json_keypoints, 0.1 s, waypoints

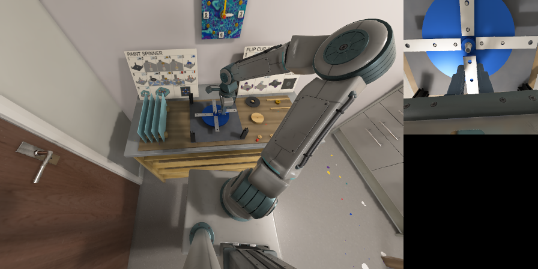R 493 61 90, 0 0 -100, 99 15 0, 19. Base. Camera -9 153 660, 51 3 -86, 5 -100 0
{"arm": {"points": [492.8, 60.2, 210.1, 473.1, 57.8, 90.1, 511.9, 63.6, 90.0]}, "base": [0.0, 0.0, 0.000]}

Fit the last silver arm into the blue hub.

{"arm": {"points": [490.4, 61.2, 193.5, 474.1, 59.4, 73.5, 506.1, 62.8, 73.5]}, "base": [0.2, 0.0, 0.000]}
